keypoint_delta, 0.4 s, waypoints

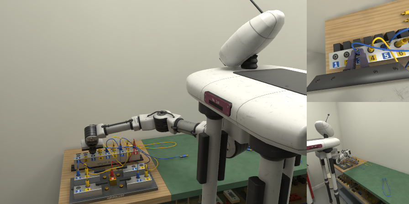R -357 682 1329, -18 76 63, 96 0 27, 13. Base. Camera 774, -1 29 96, 100 2 0

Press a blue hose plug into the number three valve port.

R500499499487500497512500504 B500500500
